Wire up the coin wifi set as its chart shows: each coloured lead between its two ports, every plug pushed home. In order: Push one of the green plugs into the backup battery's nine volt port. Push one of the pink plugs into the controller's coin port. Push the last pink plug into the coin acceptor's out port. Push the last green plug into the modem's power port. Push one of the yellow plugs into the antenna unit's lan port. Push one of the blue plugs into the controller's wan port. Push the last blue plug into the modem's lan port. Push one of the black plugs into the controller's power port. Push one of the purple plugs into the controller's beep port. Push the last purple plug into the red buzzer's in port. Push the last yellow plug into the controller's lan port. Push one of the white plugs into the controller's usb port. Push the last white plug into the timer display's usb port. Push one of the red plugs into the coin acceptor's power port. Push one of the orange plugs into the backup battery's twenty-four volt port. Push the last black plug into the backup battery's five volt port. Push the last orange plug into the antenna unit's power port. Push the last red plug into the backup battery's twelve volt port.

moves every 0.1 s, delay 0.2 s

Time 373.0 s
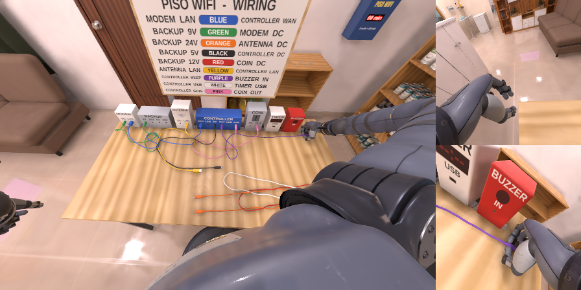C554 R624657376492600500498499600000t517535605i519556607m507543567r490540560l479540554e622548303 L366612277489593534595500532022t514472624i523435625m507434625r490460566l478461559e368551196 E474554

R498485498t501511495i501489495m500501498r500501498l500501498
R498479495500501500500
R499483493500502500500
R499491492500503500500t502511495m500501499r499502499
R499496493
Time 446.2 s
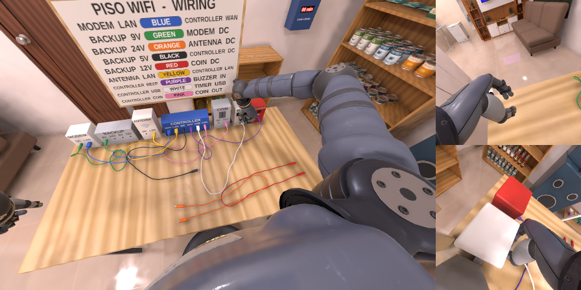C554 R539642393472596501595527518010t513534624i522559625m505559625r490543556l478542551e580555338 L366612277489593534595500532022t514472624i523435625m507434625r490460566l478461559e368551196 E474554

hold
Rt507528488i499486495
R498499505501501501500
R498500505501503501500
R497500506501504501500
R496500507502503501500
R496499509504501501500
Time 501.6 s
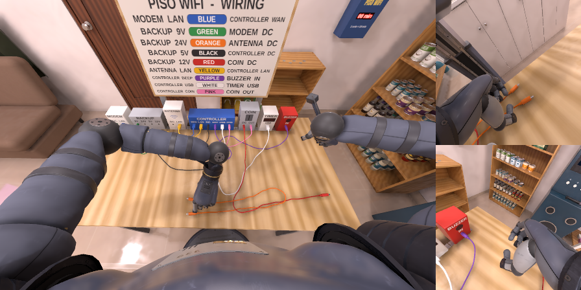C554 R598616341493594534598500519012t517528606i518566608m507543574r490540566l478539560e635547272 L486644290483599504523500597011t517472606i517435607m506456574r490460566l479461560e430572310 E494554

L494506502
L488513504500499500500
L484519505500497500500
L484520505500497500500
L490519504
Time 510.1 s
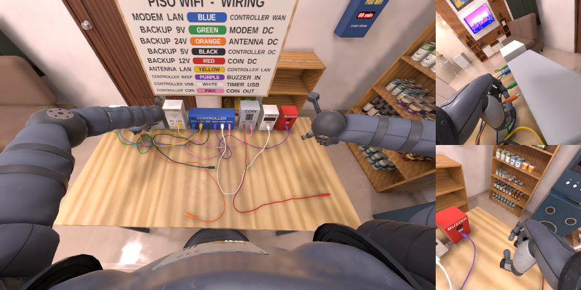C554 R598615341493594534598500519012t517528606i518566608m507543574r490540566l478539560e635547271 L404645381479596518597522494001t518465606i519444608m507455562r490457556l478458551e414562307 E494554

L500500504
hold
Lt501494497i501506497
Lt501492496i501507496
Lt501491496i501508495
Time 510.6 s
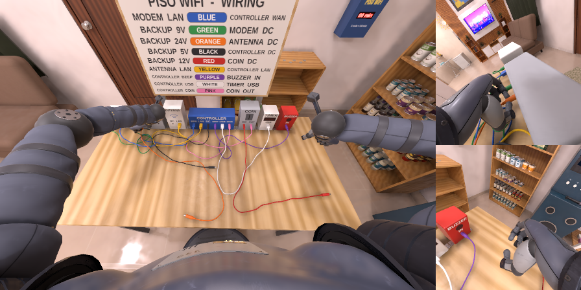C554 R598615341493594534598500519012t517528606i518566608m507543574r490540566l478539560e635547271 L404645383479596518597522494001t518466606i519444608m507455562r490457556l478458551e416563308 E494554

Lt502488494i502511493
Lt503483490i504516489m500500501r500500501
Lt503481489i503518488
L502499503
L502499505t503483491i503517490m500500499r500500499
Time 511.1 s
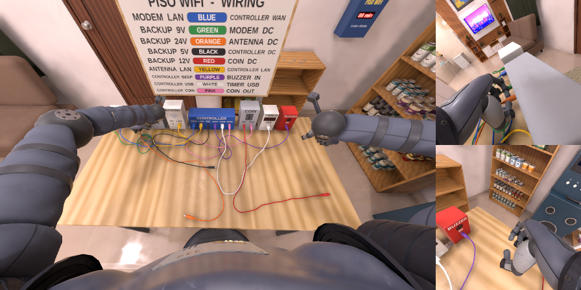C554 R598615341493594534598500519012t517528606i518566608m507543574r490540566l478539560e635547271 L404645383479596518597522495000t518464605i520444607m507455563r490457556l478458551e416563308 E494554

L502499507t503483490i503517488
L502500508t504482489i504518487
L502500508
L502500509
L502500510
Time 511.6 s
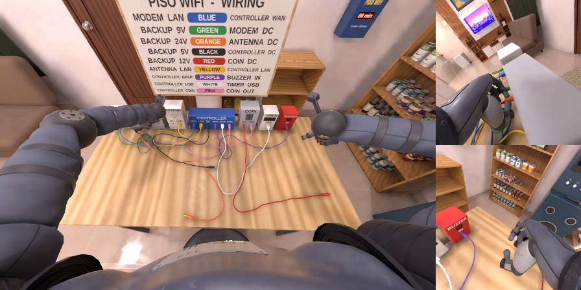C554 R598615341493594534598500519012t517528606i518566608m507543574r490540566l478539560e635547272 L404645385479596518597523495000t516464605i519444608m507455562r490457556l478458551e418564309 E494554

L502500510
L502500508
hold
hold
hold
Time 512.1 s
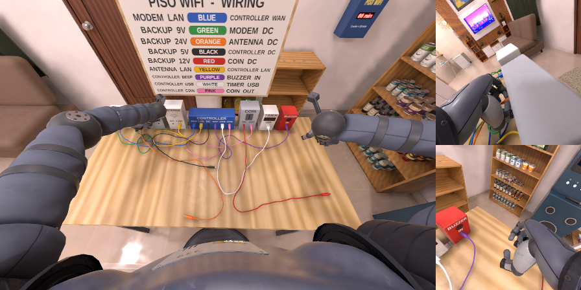C554 R598615341493594534598500519012t517528606i518566608m507543574r490540566l478539560e635547272 L404645386479596518597523495000t516464605i519444608m507455562r490457556l478458551e420565310 E494554

L501499503t503491495i502510494
L501499500t501500500i500501500
L501500500t500501500i500499500
L501499500t500502500i500498500
L501496500t500504499i500497499
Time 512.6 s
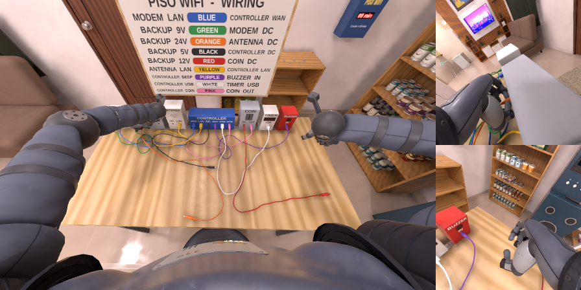C554 R598615341493594534598500519012t517528606i518566608m507543574r490540566l478539560e635547272 L404645386479596519597522495000t516465605i518443608m507455562r490457556l478458551e418564309 E494554

L500491498t500507501i499493499m500501503r500501502l500501501
R499500500 L503483494500502500500t501505501m500501506r500503503l501503503
L508477491500505500500r500502506l501502505
L517477486499509499500m500500506r500501504
L525481481499513498500m500500506l500500502
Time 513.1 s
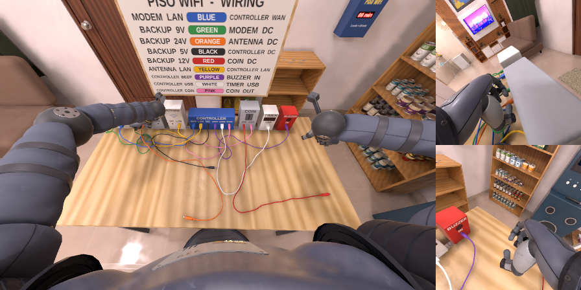C554 R598615341493594534598500519012t517528606i518566608m507543574r490540566l478539560e635546271 L406640384479596519597523492011t516472606i518435608m507456567r490459558l479461553e413558307 E494554

R501500499 L531489479499516497500r500500502l500500502
L534496478499518497500m500500503
L535500477499518497500r500500502l500500502
L534501476498518497500r500500502l500500502
L534500476498518497500r500500502
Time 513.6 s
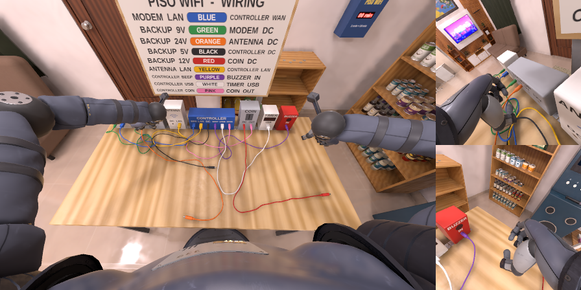C554 R598615341493594534598500519012t517528606i518566608m507543574r490540566l478539560e635547271 L421633373489597522592519466011t517472606i517434608m507456574r490459563l479461557e404548303 E494554

R500499500 L535500477498518497500r500500502l501500502
L535500477498518497500
L534501477498518498500
L534500477498518498500
L535500477498519498500e503495501
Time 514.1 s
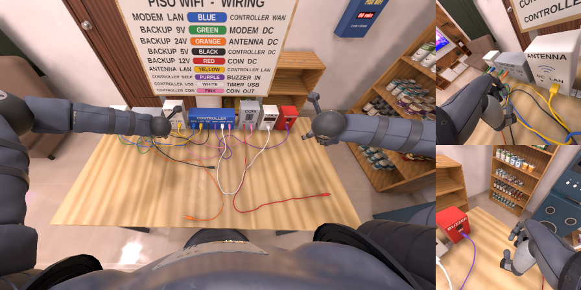C554 R598615341493594534598500519012t517528606i518566608m507543574r490540566l478539560e635547271 L439633361500598521577513437011t517472606i517434608m507456574r490460566l479461560e401545301 E494554

R500500500 L535500477498519498500e502495501
L535500477498518498500e503497502
L534500477497518498500e505496503
L535501476497518498500
L535500477497518498500
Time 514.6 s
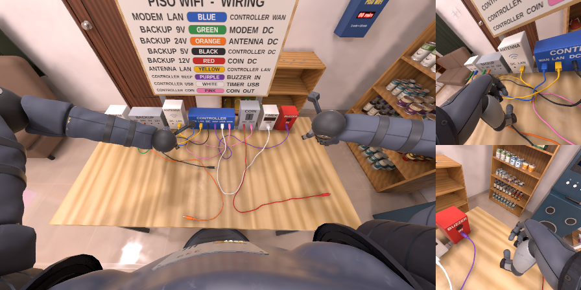C554 R598615341493594534598500519012t517528606i518566608m507543574r490540566l478539560e635547271 L456633349509598517555509417011t517472606i517434608m507456574r490459566l479461560e402543302 E494554

L535500477497518499500
L535502477497518499500
L534505478497518499500
L531513479497517499500
L527520482498514499500e512520507
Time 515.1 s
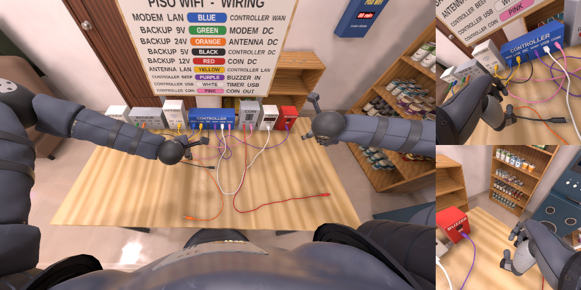C554 R598615341493594534598500519012t517528606i518566608m507543574r490540566l478539560e635547271 L475634336515599507524504403011t517472606i517434608m507456574r490459566l479461560e407543305 E494554

L520520487499510499500e505525504
L512515492499506499500e502520501
L505508496499503500500e500511500
L502503498e500504500
hold
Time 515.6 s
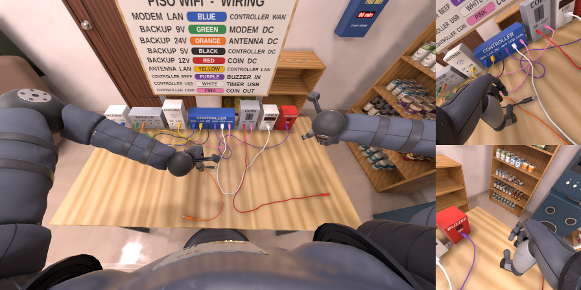C554 R598614341493594534598500519012t517528606i518566608m507543574r490540566l478539560e635547271 L487642327517599500502500400011t517472606i517434608m507456574r490459566l479461560e412551307 E494554

hold
hold
hold
L505506501500501499500
L510513502501502499500
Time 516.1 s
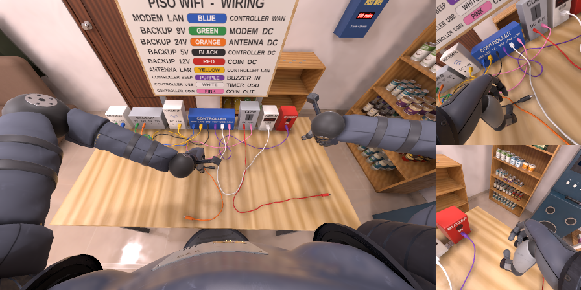C554 R598615341493594534598500519012t517528606i518566608m507543574r490540566l478539560e635547271 L488643327516599500501500400011t517472606i517434608m507456574r490459566l479461560e412553307 E494554

L514519503501503500500
L514520503500503500500
L510519502
L504516500
L500512500
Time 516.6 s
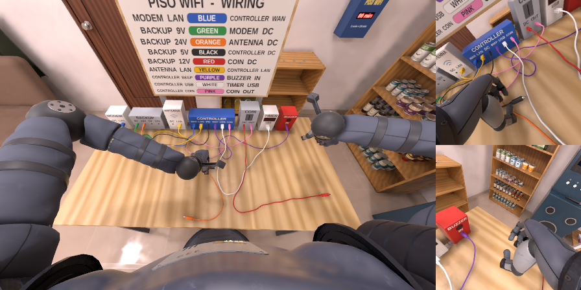C554 R598615341493594534598500519012t517528606i518566608m507543574r490540566l478539560e635547271 L493650328517599499497500400011t517472606i517434608m507456574r490459566l479461560e417559309 E494554

L499508500
L500505500
hold
hold
Lt501500501
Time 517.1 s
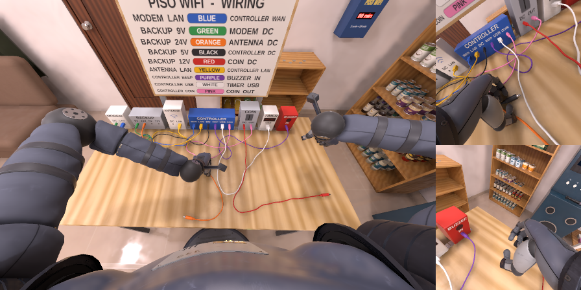C554 R598615341493594534598500519012t517528606i518566608m507543574r490540566l478539560e635547272 L494656328517598499497500400011t517472606i517434607m507456574r490459566l479461560e419563309 E494554

Lt501496501i501504501
hold
Li501505500
Lt500497500i500505500
Lt500497500i500505500
Lt500497500i500505500
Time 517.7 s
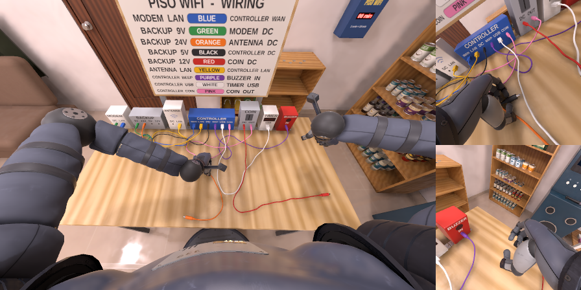C554 R598615341493594534598500519012t517528606i518566608m507543574r490540566l478539560e635547272 L494656328517598499497500400007t517469606i519439608m507456574r490459566l479461560e418563309 E494554

Lt500497500i500505500
Lt501500500i500501500
Lt501497499i501503499m500500499r500500499l500500499
Lt501493498i501506497m500500497r500500497l500500497
Lt501492497i502508496
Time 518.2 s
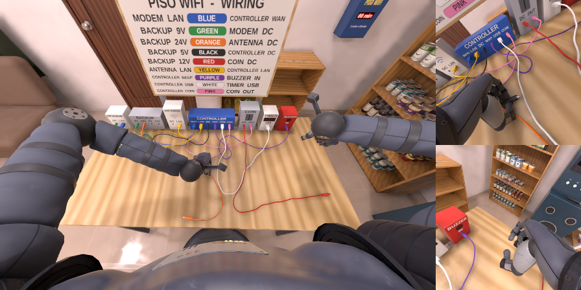C554 R598615341493594534598500519012t517528606i518566608m507543574r490540566l478539560e635547272 L494656329517598500497500400002t518467606i519444608m507456574r490459566l479461560e419563309 E494554

Lm500500497r500500497l501500497
Lt500492497m500500497r500500497l501499497
Lm500500497
Lm500500497r500500497l500500498
L499502500t501491496i500509495m500500497l500500498
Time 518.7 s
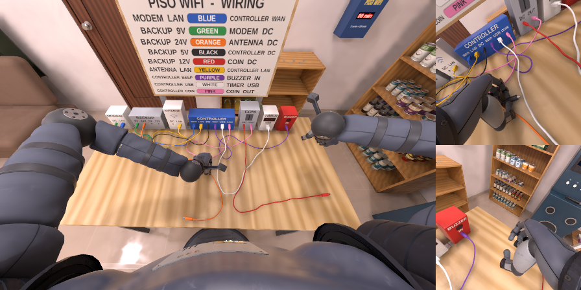C554 R598615341493594534598500519012t517528606i518566608m507543574r490540566l478539560e635547272 L494656328517598500497500400000t518466606i520445607m507456569r490460561l479460555e419563309 E494554

L499498500t501489495i500511494m500500497r500499497l500500498
L499493500i501511494m500500497l500499498e502492502
L500486501500498500500t501490496i500510495m500500497r499499498
L499481501500496500500t502494497i496505497m500499498r499499498l500499499
L498480502500492500500t502495498i497505498l500499499
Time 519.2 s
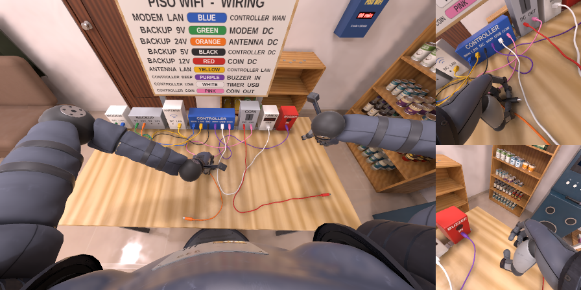C554 R598615341493594534598500519012t517528606i518566608m507543574r490540566l478539560e635546271 L494654328517598499497500400000t516465606i524446607m507456564r491459558l479460552e419561309 E494554

L497482504500488499500i498505497r500499499
L496485505500484499500r500499499
L495487506500481499500
L495488506500481499500i501507496
L494489506501481500500t500495497
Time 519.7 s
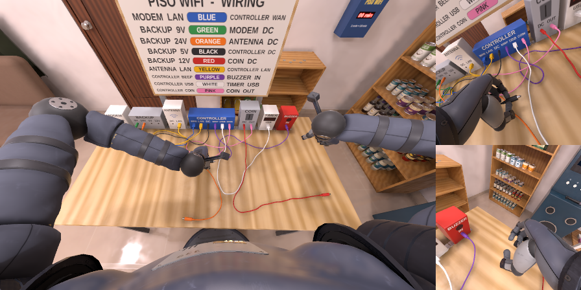C554 R598615341493594534598500519012t517528606i518566608m507543574r490540566l478539560e635547271 L493644330518598503518500402001t517466607i519444608m507455563r490458556l478459551e419557310 E494554

L489490506501481500500
L482492507500481500500t500494497
L474494508500481500500t500495498
L469496508500481500500
L465497508500480500500
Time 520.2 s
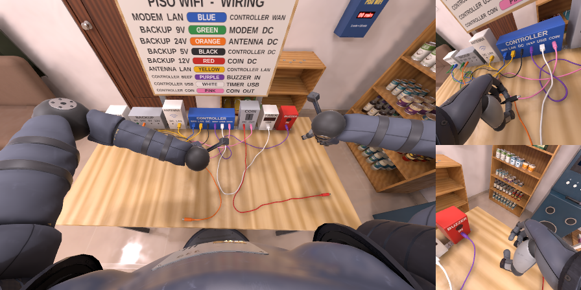C554 R598615341493594534598500519012t517528606i518566608m507543574r490540566l478539560e635547271 L485639335516598511554500416001t517466606i519445608m507455563r490457556l478459551e418557309 E494554

L465498509500480500500
L466498509500481500500
L465497509500481500500
L465497509500481500500
L466497509500481500500
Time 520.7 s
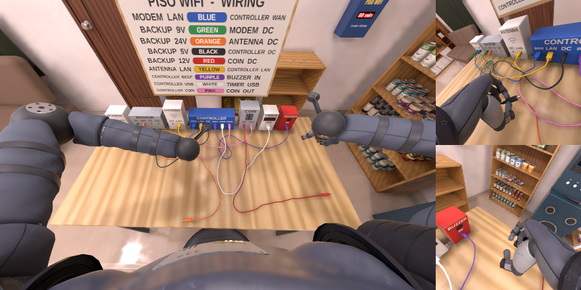C554 R598615341493594534598500519012t517528606i518566608m507543574r490540566l478539560e635547271 L466637340512598516580500440001t516466607i519445608m507455563r490457556l478459551e409558305 E494554

L466497508500481501500
L465497509500481501500
L465497509500481500500
L466497509500481500500
L465498509500481501500
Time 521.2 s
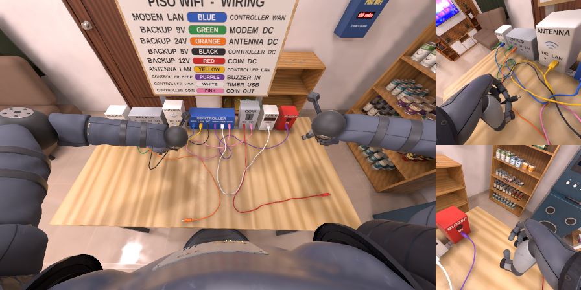C554 R598615341493594534598500519012t517528606i518566608m507543574r490540566l478539560e635547271 L449636345506598519595500468001t516466607i519445608m507455563r490457556l478459551e403557302 E494554

L466498509500481501500
L466497509500481500500
L465497510500483500500
L463498513500487500500
L463499516500493500500
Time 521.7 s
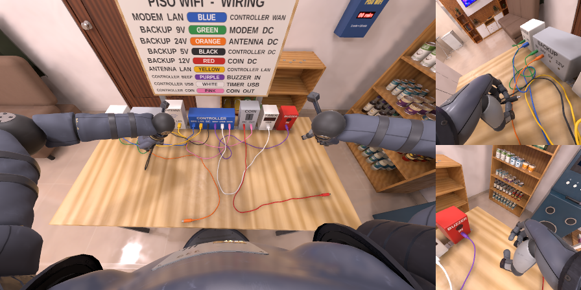C554 R598615341493594534598500519012t517528606i518566608m507543574r490540566l478539560e635547271 L431634350499598520600500503001t516466607i519445608m507455563r490457556l478459551e398558299 E494554

L463499519501498501500
L466500521501502503500
L476502520502505506500t499494497
L489503519503506509500t500493496i502508495
L502505517504508512500t500492496i502509495
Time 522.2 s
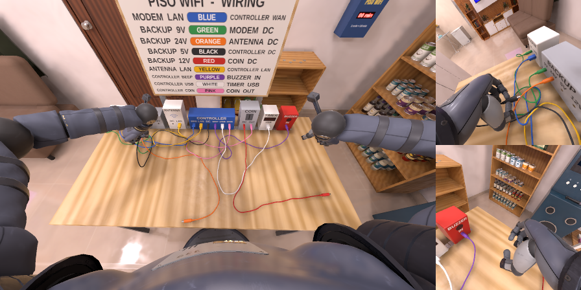C554 R598615341493594534598500519012t517528606i518566608m507543574r490540566l478539560e635547271 L412634360495598520599503510001t516466607i519445608m507455563r490457556l478459551e394557296 E494554

L509506514504509513500t500493496i501508495
L509505510504507511500t501492496i501509495
L506503507503505507500t501495498i501506497r500499500
L502501503502502503500
L501500501501501501500
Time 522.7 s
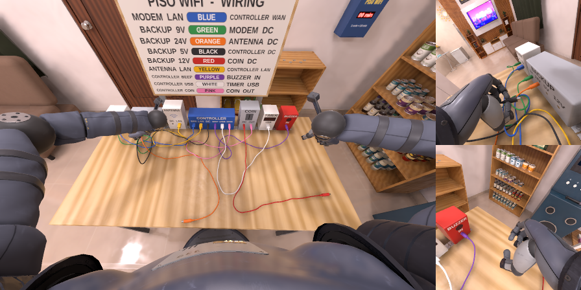C554 R598615341493594534598500519012t517528606i518566608m507543574r490540566l478539560e635547271 L413637368480594528597522497001t515466606i519445608m507455563r490457556l478459551e401559301 E494554

hold
hold
hold
L499502507498495500500
L499504514496490500500
L501507520494486500500
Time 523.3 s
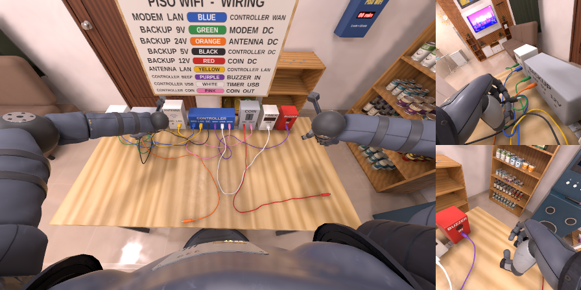C554 R598615341493594534598500519012t517528606i518566608m507543574r490540566l478539560e635547271 L413637368479593529597523497001t515466607i519445608m507455563r490457556l478459551e403560302 E494554

L502510522493485499500
L503514520494487499500t501494497
L501516515496491499500t501493496i502508495
L500511511499495500500t501492496i502509495
L499504510500498500500t501491495i502510494
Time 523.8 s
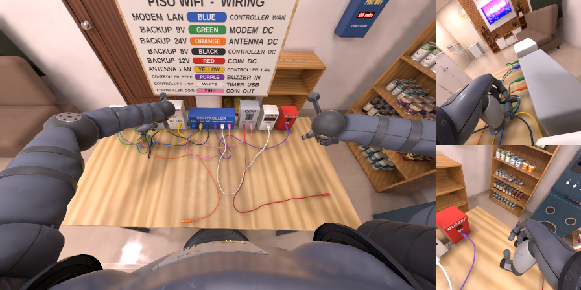C554 R598615341493594534598500519012t517528606i518566608m507543574r490540566l478539560e635547271 L414642378475596513596523518001t515466606i519445608m507455563r490457556l478459551e424569309 E494554

L500500509t501492496i501508495
L500500507t501495497i499505497
L500500505t502495498
L499500503
L500499502i501507497
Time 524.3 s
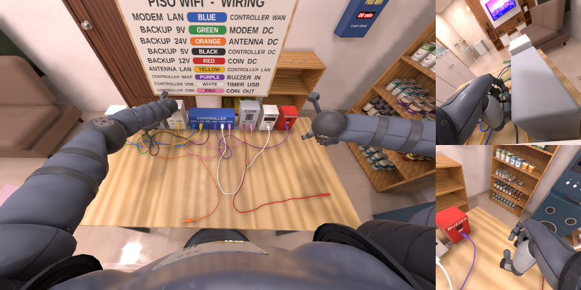C554 R598615341493594534598500519012t517528606i518566608m507543574r490540566l478539560e635547271 L414645382475596511595523520000t514465606i520445608m507455563r490457556l478459551e432572310 E494554

Lt501494497i501508496
Lt501493496i502509495
Lt501492496i502510494
Lt502489494i503513492
L500500501t503483490i504518488
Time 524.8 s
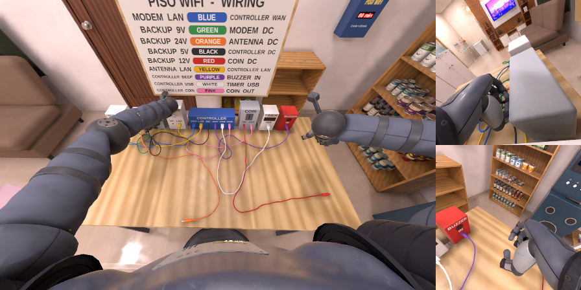C554 R598615341493594534598500519012t517528606i518566608m507543574r490540566l478539560e635547271 L414644383475596511595523520000t515465606i519445608m507455563r490457556l478459551e433573311 E494554

Lt504481488i504519486
L501500503
L501499505t504481489i504519486
L501499507
L502499508
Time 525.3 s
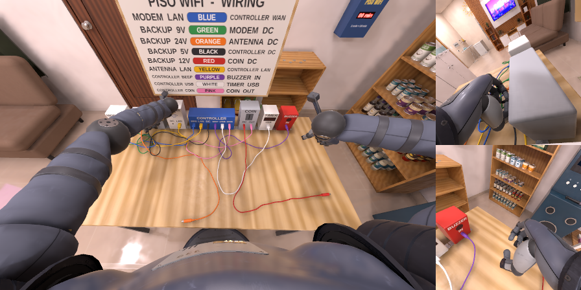C554 R598615341493594534598500519012t517528606i518566608m507543574r490540566l478539560e635547271 L414645383475596511595523521000t514465605i519445608m507455563r490457556l478459551e434573311 E494554

L502500508
L502500509
L502500509e533510498
L503499508e539511495
Lt510482490i504519487
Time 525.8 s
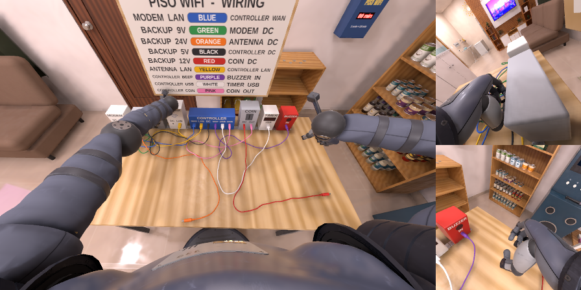C554 R598614341493594534598500519012t517528606i518566608m507543574r490540566l478539560e635547272 L414644386475596511595523521000t510463605i519445608m507455563r490457556l478459551e445577311 E494554

hold
hold
hold
L504500505e493496502
Le485493503
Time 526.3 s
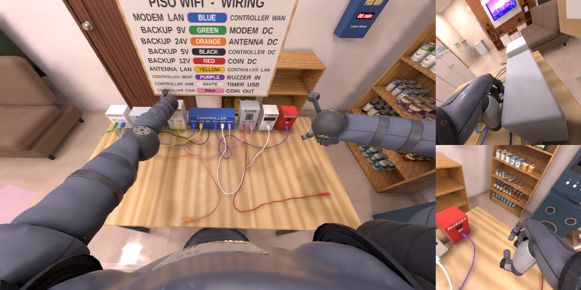C554 R598614341493594534598500519012t517528606i518566608m507543574r490540566l478539560e635547272 L414644387475596511595523521000t509462605i519445608m507455563r490457556l478459551e452579310 E494554

L505499505
L505499505
L506500506e510500498
Le521505496
L505500505500502500500
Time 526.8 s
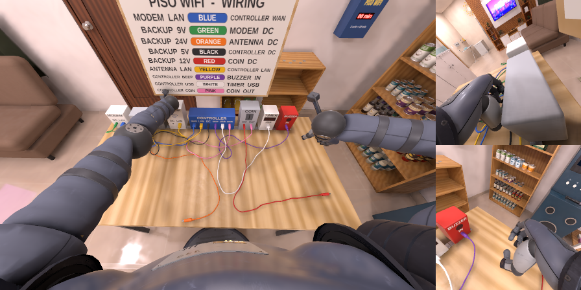C554 R598614341493594534598500519012t517528606i518566608m507543574r490540566l478539560e635547272 L414644386474596511595523521000t509462605i519445608m507455563r490457556l478459551e447577311 E494554

L503500505
hold
hold
L503499505
hold
